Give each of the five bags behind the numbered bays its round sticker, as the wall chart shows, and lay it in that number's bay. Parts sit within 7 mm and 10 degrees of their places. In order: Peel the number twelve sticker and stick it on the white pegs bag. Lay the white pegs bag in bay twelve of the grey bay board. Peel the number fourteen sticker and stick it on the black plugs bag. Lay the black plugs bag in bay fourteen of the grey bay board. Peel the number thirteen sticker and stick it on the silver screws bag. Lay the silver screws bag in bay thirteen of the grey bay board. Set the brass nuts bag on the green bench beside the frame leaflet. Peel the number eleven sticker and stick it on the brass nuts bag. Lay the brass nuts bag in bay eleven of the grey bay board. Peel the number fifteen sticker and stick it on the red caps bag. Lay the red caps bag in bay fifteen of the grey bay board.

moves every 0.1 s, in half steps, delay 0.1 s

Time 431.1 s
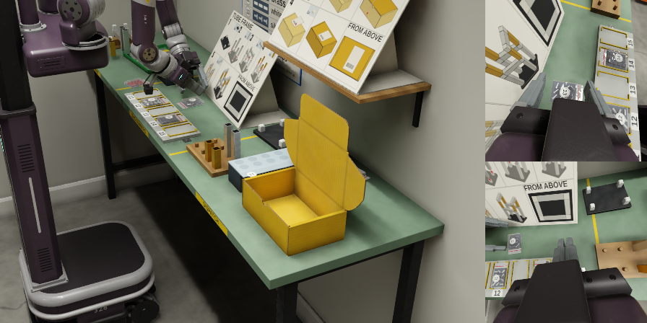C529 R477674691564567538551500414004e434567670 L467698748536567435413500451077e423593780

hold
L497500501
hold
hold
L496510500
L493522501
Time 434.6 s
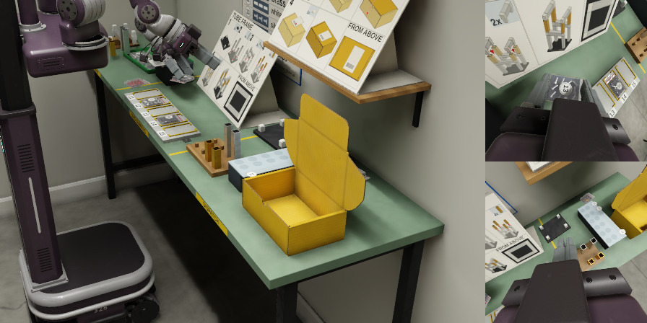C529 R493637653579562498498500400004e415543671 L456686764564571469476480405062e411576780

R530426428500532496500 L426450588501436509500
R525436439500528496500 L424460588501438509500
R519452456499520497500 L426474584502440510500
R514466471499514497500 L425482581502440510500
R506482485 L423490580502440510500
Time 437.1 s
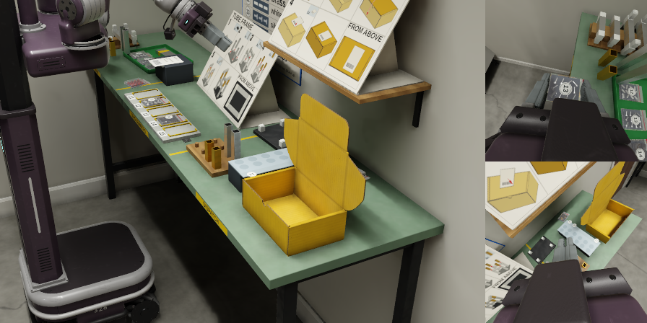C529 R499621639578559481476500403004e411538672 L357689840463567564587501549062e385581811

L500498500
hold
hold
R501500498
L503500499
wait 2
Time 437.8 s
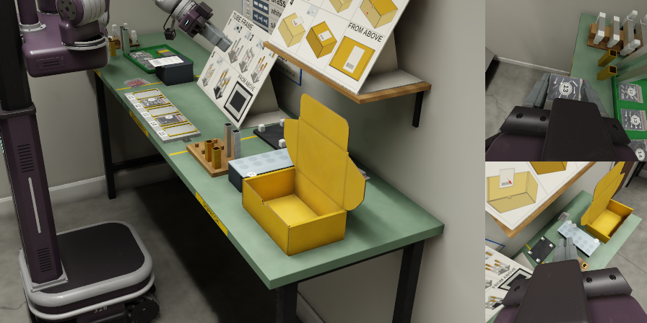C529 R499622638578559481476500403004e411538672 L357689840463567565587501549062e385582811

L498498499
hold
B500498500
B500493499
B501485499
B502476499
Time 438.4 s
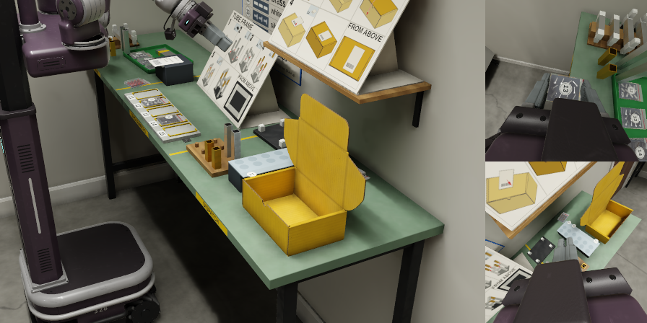C529 R500621637578559480476500403004e413538669 L359689838463567564587501549062e387581808

R504504491 B502467498
L502496494502500501500 B502460497
B502454497
B503448496
B503442496
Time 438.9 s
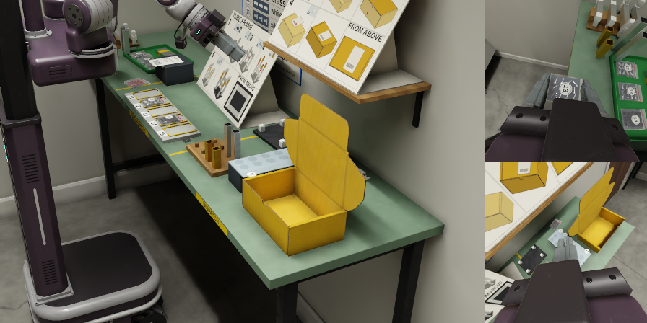C529 R510622615578559480475500403004e423539649 L371689818464567565588501548062e398582789

B503437496
B503433495
L502496496 B504430495
B504428495
B504427495
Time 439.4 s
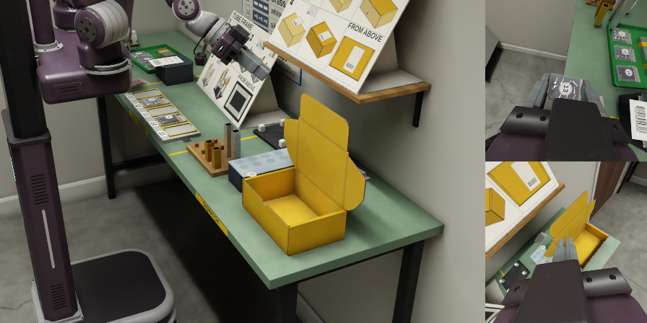C529 R526622581578559478473500404004e439539617 L390689787465567566588501547062e417582757

B504427495
B504429495
B504430495
B503433495
B503436496
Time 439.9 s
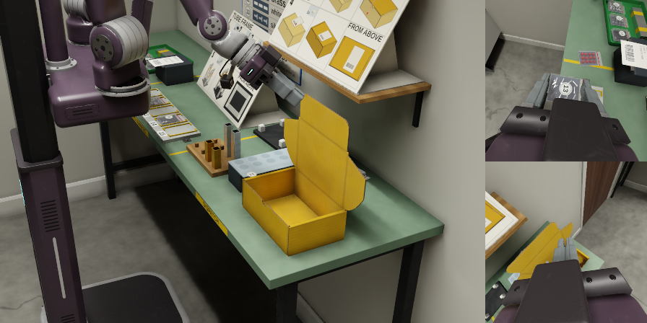C529 R541622545577559477471500404004e455538582 L409689753466566567589501545062e435582723

R497498501 B503441496
B503447496
B502454497
B502460497
B502468498
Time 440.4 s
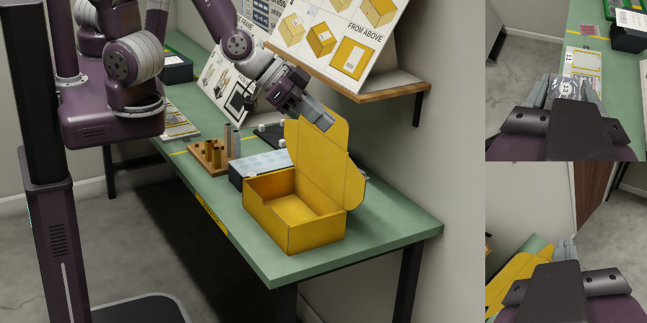C529 R552622518577559476470500405004e466538557 L422688728467566567590501544062e448582698

B502476498
B501484499
B500492499
hold
hold
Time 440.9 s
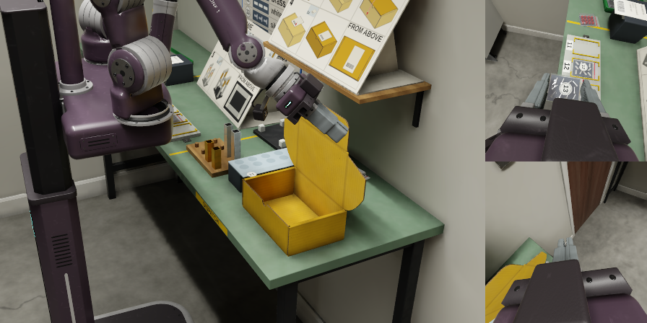C529 R555622511577559476470500405004e469538550 L426688721467566567590501543062e452582691

hold
hold
hold
L512498503
L524500510
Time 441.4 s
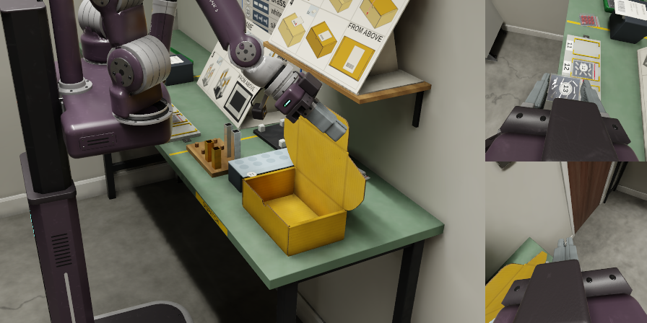C529 R555622511577559476470500405004e469539550 L427689722467566567590500543062e453581691

L540502519
L551506523
L551518523
L541528517499500497500
L524526510
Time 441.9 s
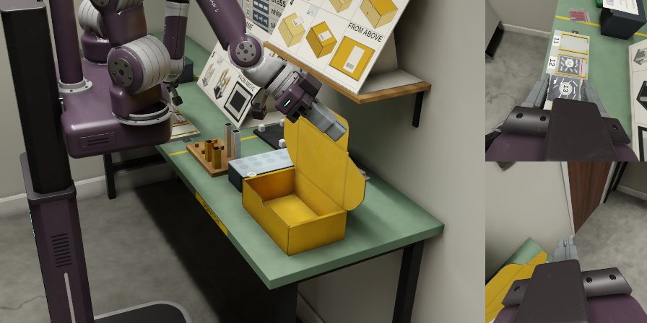C529 R555622512577559476470500405004e469539550 L438692727467567567590501544062e460585690

L507520503
L500514500
L498508499
hold
hold
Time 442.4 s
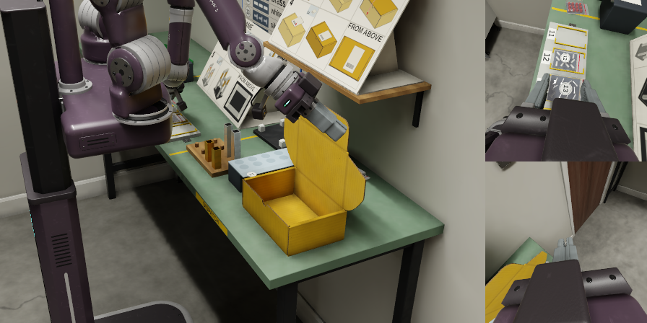C529 R555622512577559476470500405004e469539550 L440696728468567567590500544062e461588690

hold
L491512501500498500500
L486526503
L488530502502498501500
L496524500
L498518499500500500500
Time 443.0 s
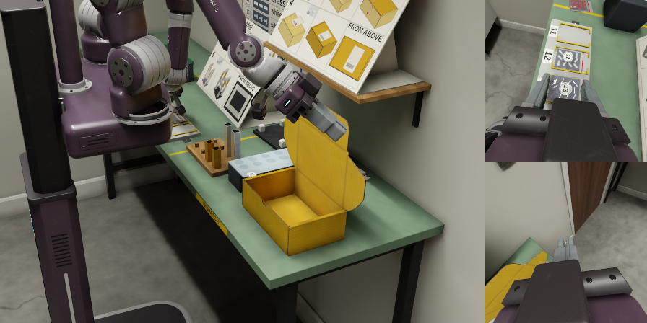C529 R555622512577559476470500405004e469539550 L438701728466566567589500545062e461594692

L498512499
L498508499
L500504500500500500512
hold
hold
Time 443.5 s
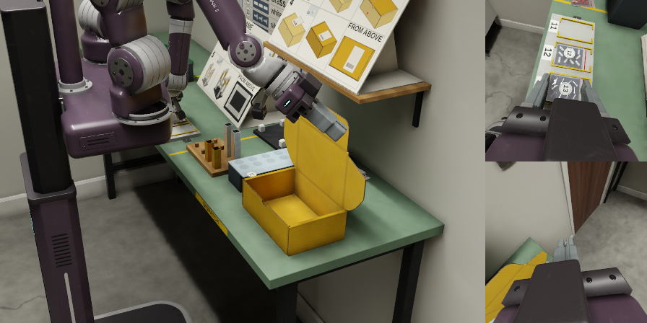C529 R555622512577559476470500405004e469539550 L438704728466567567589500545074e461596692

hold
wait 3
L498490499
L501480498500502500500
L508478497498510504500
L516478494497520507500
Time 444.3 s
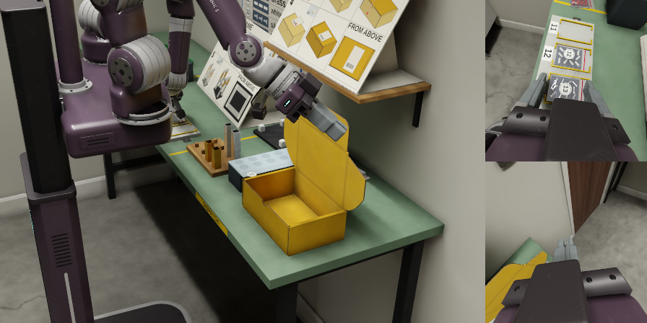C529 R555622512577559476470500405004e469539550 L438702728467567567590501544074e461593692

L525474491496532514500
L532468485495540517500
L538466481493546521500
L541464480494552524500
L544464477496556524500
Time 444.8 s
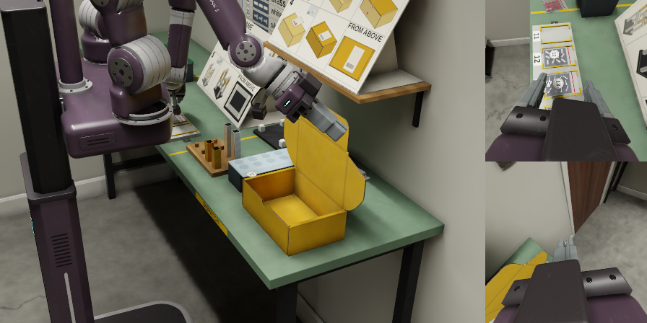C529 R555622512577559476470500405004e469539550 L447694725481566573598517511074e464586686

L546464474496558524500
L547464472497560527500
L547466470499562528500
L549466466500564526500
L550466464502564527500
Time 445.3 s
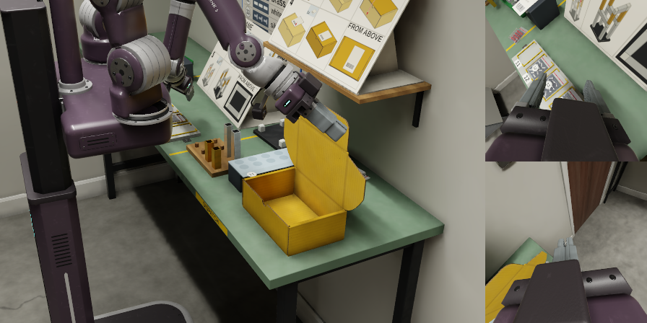C529 R555622511577559476470500405004e469539550 L459685717506566575582540459074e465577678

L548468464504564526500
L548468464505564524497
L547470461508562523497
L545470460509562521500
L545470460511562520500
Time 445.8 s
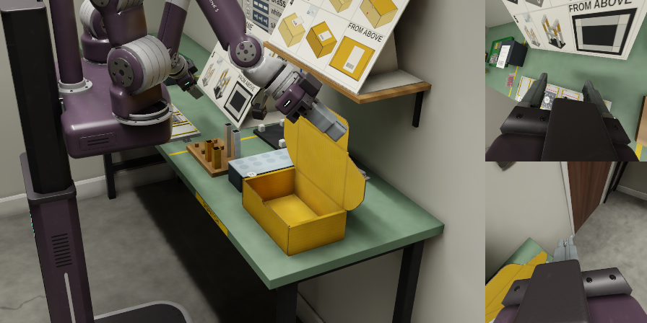C529 R555622511577559476470500405004e469539550 L472676706532567567536557426071e464569673

L543470459514560519500
L542472457515560517500
L543470455515560517500
L543470455517560516500
L541470454518560514500
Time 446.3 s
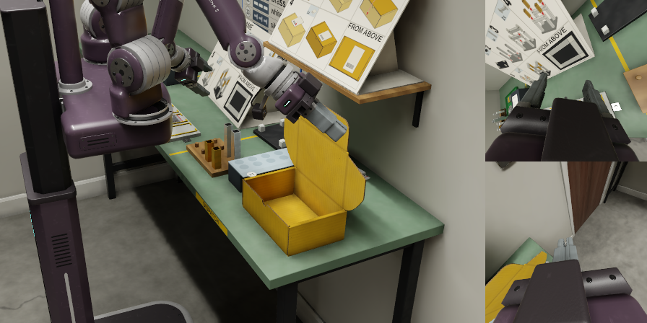C529 R555622511577559476470500405004e469539550 L484668695554566552483569430071e462561669

L540470452521560511500
L540468452522562509497
L541468450525564508500
L541466450526562506500
L540466445528564505500
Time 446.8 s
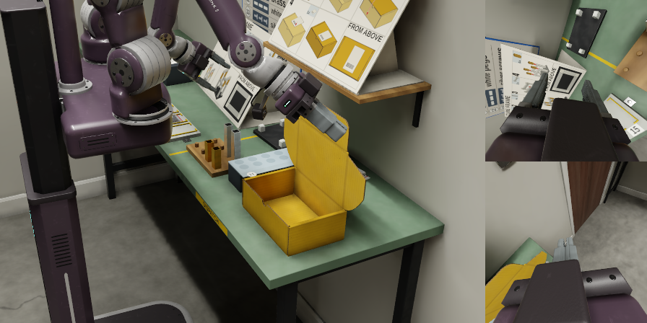C529 R555622511577559476470500405004e469539550 L495660682571564531445577467068e457553665

L538466446531564504500
L536466446532564502500
L534466445532562502500
L533466447532562501500
L531466446534562497500
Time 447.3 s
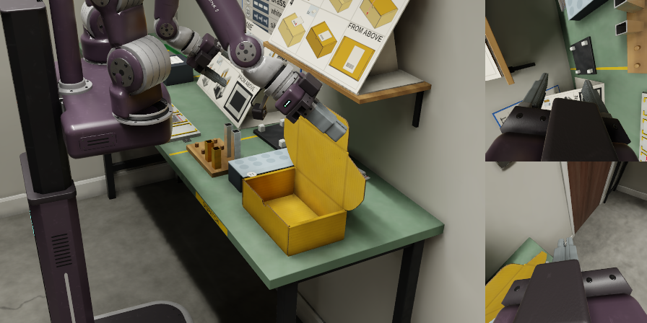C529 R555622511577559476470500405004e469539550 L504651667579561506439576524068e452546660

L531466448535562495500
L528468449535560495500
L528466449535560493500
L526466448536560491500
L524466447539560490500
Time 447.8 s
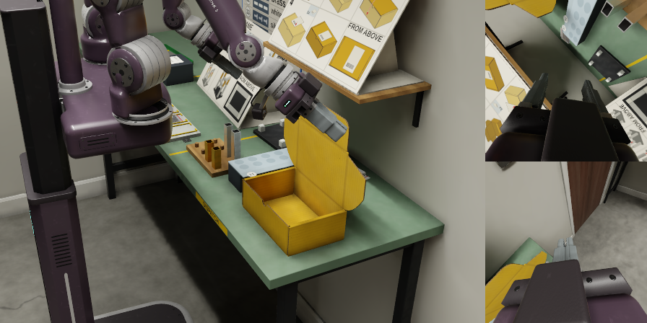C529 R555622511577559476470500405004e469539550 L512643652578560482470561574068e448541656

L523466449540558488500
L523466449538556488500
L521466450536554487500
L520466452537554485500
L519468454537552485500
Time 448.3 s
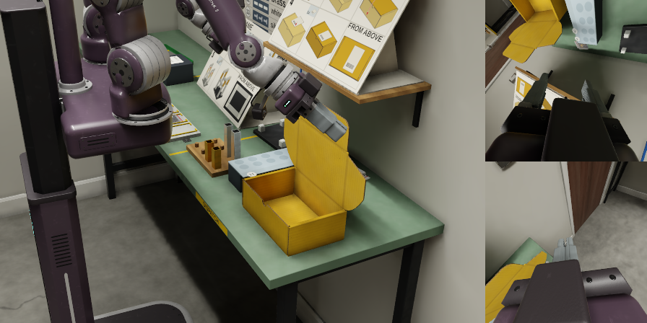C529 R555622511577559476470500405004e469539550 L518634638570562465520530593068e444537652

L517472459534546486500
L514476467528538486500
L508480475520528489500
L504486484512518492500
L501492492506508496500
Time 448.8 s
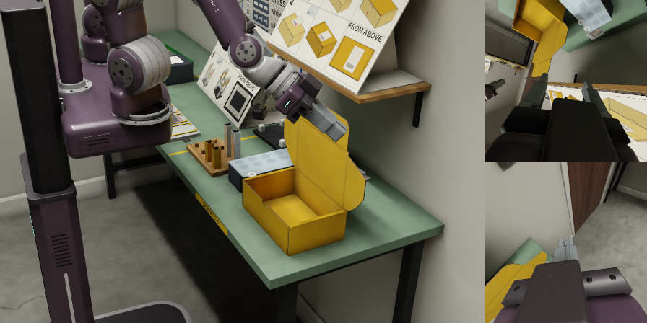C529 R555622511577559476470500405004e469539550 L522628629564564458554502584068e443535649

hold
L499498502500500500500
hold
hold
hold
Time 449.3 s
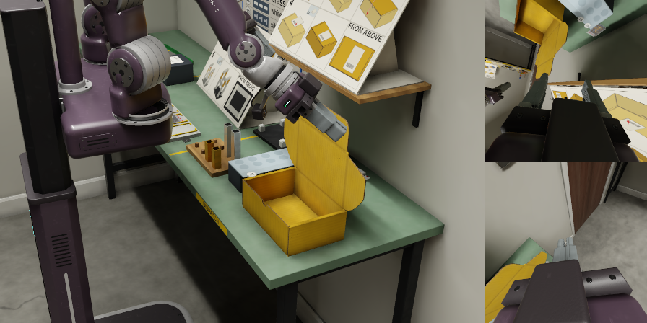C529 R555622511577559476470500405004e469539550 L522627628564564458556500583068e443535649

hold
L497500501
L497500503
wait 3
R497500501 L497500501
R497508501e500510500 L497508501e502510501
R499520502e500522500 L497520501e502522501
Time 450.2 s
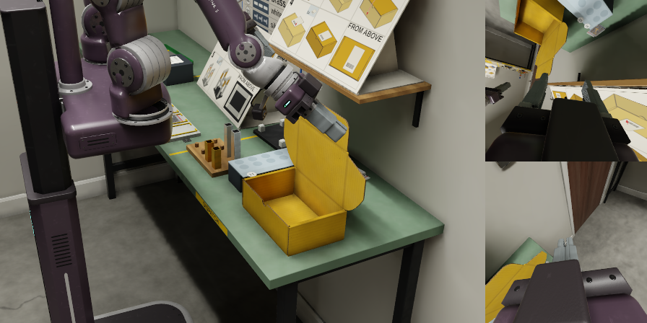C529 R554623511577559476470500405004e469539550 L522628628564564458556500583068e443536649

R499532502e500534500 L498534499e502534501
R499540502e503542499 L500542500e504542500
R498548499e503546497 L499548502e506546500
R498546499e503546499 L497548501e504546502
R497546501e501546498 L497546501e502546501
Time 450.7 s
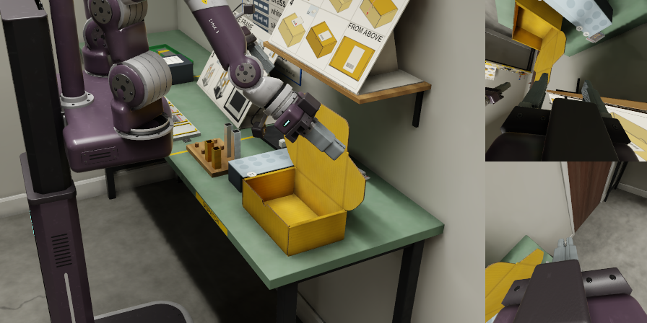C529 R555634511577559476470500405004e470550550 L522640628564564458556500583068e444547649

R497542501e500544500 L497542501e500544500
R497542501e500544500 L497542501e500544500
R499540502e500544500 L497542501e500544500
R499542502e500544500 L499542502e500544500
R497542501e500544500 L499542502e500546500
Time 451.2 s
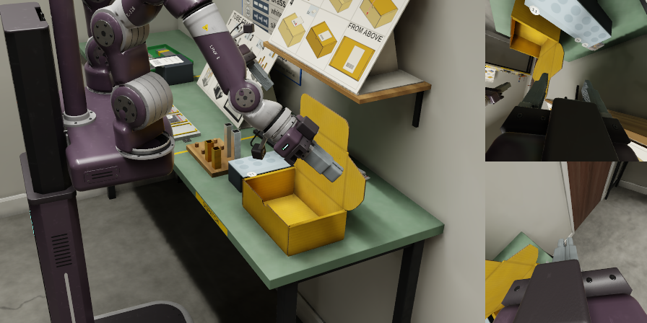C529 R555646511577559476470500405004e470562550 L522652628564564458556500583068e444558649

R497542501e500544500 L498542499e498544499
R497540501e500544500 L498542499e498544499
R499542502e500544500 L497542501e500544500
R499540502e500544500 L499540502e500544500
R499542502e500544500 L499542502e500544500
